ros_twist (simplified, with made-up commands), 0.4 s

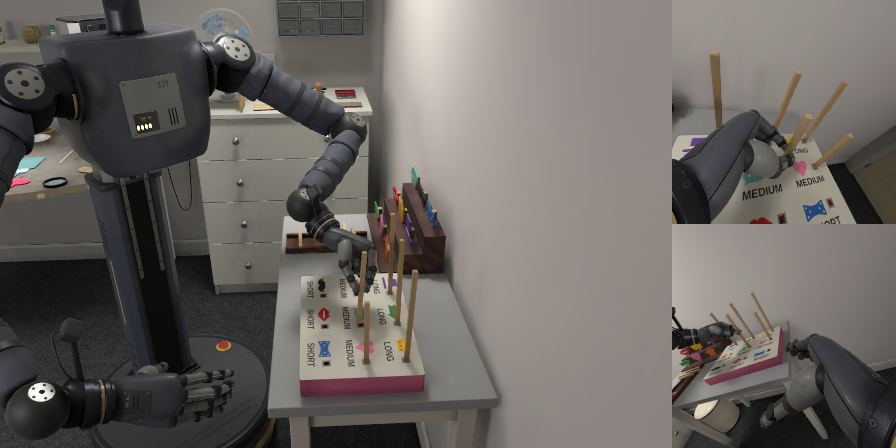R 545 -211 126, -39 80 -46, 88 47 8, 96, tips 15 -12 123, 21 106 124, 4 106 125, -13 107 122, -28 104 102. L 573 145 130, 63 -52 -58, -63 -77 2, 0, tips 16 -37 124, 16 -56 125, 7 -45 63, -10 -43 56, -22 -42 51. Base. Camera 1164 -497 719, -64 62 -46, 70 71 -1

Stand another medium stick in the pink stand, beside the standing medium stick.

right_twist: {linear: {x: 0.000, y: 0.000, z: 0.000}, angular: {x: 0.00, y: 0.00, z: 0.00}}
right_gripper: {position: 0.096}
right_thumb: {thumb_x: 0.000, thumb_y: 0.000, thumb_z: 0.000}
right_index: {index_x: 0.000, index_y: 0.000, index_z: 0.000}
right_middle: {middle_x: 0.000, middle_y: 0.000, middle_z: 0.000}
right_ring: {ring_x: 0.000, ring_y: 0.000, ring_z: 0.000}
right_little: {little_x: 0.000, little_y: 0.000, little_z: 0.000}
left_twist: {linear: {x: 0.002, y: 0.000, z: -0.029}, angular: {x: -0.01, y: 0.01, z: 0.01}}
left_gripper: {position: 0.000}
left_thumb: {thumb_x: 0.000, thumb_y: 0.000, thumb_z: 0.000}
left_index: {index_x: 0.000, index_y: 0.000, index_z: 0.000}
left_middle: {middle_x: 0.000, middle_y: 0.000, middle_z: 0.000}
left_ring: {ring_x: 0.000, ring_y: 0.000, ring_z: 0.000}
left_little: {little_x: 0.000, little_y: 0.000, little_z: 0.000}
cmd_vel: {linear: {x: 0.000, y: 0.000}, angular: {z: 0.000}}
